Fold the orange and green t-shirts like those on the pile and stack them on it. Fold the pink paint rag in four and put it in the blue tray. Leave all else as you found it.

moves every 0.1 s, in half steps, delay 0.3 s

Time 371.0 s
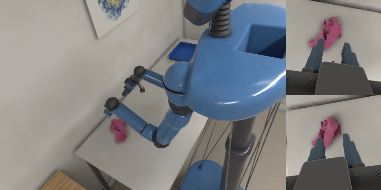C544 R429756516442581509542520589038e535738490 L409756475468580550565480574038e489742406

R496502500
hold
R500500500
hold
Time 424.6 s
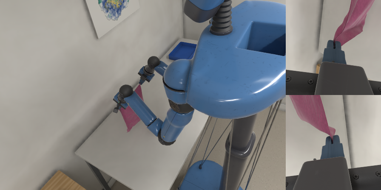C544 R458748530452584524429447546002e549741490 L424749477460585535571553453002e496741409

hold
hold
hold
hold
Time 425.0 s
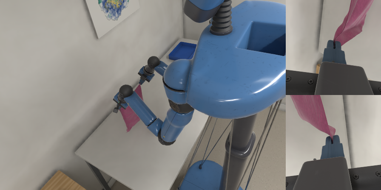C544 R458748530452584524429447546002e549741490 L424749477460585535571553453002e496741409

hold
hold
hold
hold
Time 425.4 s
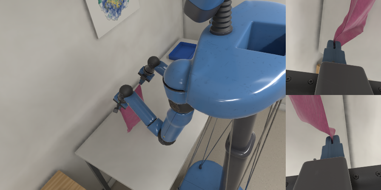C544 R458748530452584524429447546002e549741490 L424749477460585535571553453002e496741409

hold
R498500502 L498500500
R489502509 L488502505
R481504517498500500500 L477504512498500500500
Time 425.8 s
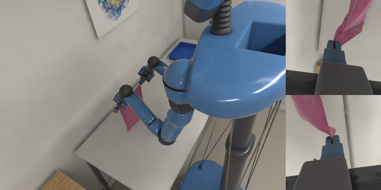C544 R458748530452584524429447546002e549741490 L424749477460585535571553453002e496741409

R474504520498500498500 L473504516
R474506520 L471506516500498498500
R474506520 L471504516500498498500
R477504518500500500500 L473504514
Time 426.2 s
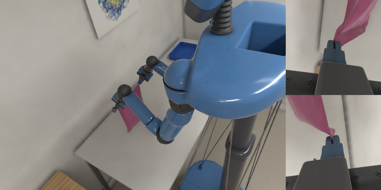C544 R454749533453585523429448547002e545739492 L420749480460585534571552453002e493739411

R477502518500500498500 L475504514498500500500
R479504518 L475504514
R477504518498500500500 L473504514500500498500
R477504518498500500500 L475506512
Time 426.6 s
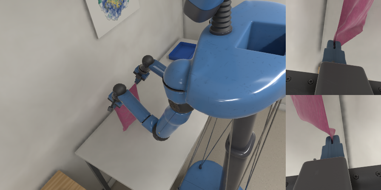C544 R448751537454586522428449547002e540737495 L413751483461586533572551453002e488737415

R487502511 L483502507
R498500504
hold
hold
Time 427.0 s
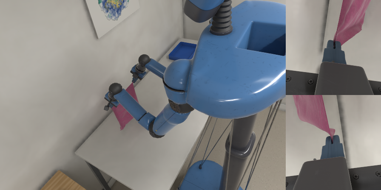C544 R444752541454586521428450547002e536734497 L408752486462586533573550453002e485734417

hold
hold
hold
hold
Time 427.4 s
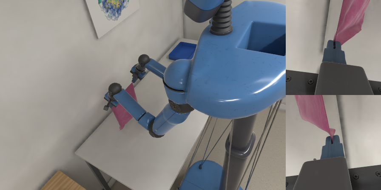C544 R444751541454586522428450547002e536734497 L408752486462586533573550453002e485734417

hold
hold
hold
hold
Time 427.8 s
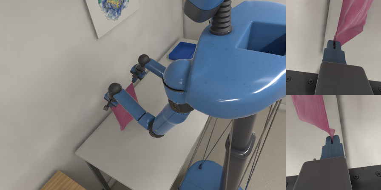C544 R444752541454586522428450547002e536735497 L408752486462586533573550453002e485734417

hold
hold
hold
hold
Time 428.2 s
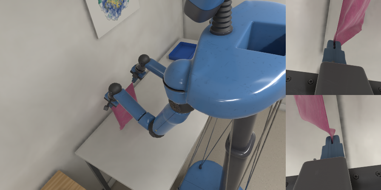C544 R444752541454586522428450547002e536735497 L408752486462586533573550453002e485734417

hold
hold
hold
hold
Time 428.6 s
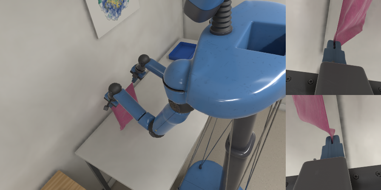C544 R444752541454586522428450547002e536735497 L408752486462586533573550453002e485734417

hold
hold
hold
hold
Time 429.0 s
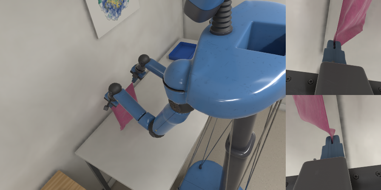C544 R444752541454586522428450547002e536735497 L408752486462586533573550453002e485734417

hold
hold
R523500484 L523500484498500500500
R546500469500500498500 L546500469
R559498464 L557498462500500500500
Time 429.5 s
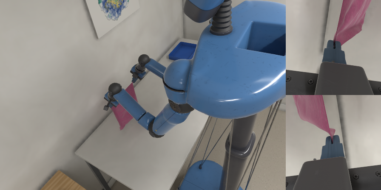C544 R444752541454586522428450547002e536735497 L408752486462586533573550453002e485734417

R559496462 L559496460500500498500
R557498462498500498500 L557498462498500498500
R555502464 L555500464
R555502466 L553502466498500498500
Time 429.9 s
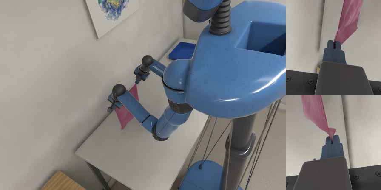C544 R454752535455587522427450548002e545739492 L418752479463587533573549453002e493739411

R555502466 L553502466
R555500466498500498500 L555500464
R557500464 L557500462498500498500
R557500464 L555500462
